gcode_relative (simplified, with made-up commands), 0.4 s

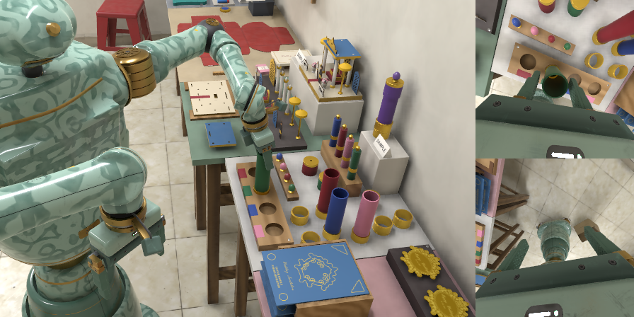R 434 -96 284, 0 0 -100, 0 -100 0, 110. L 322 463 138, 14 22 -96, 85 -52 0, 56. Base. Camera 885 -413 941, -47 63 -61, 78 62 4

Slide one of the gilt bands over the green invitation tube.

T2 G91 G1 X1.3 Y0.5 Z30.3 A1.2 B-0.8 C0.0 S56.3
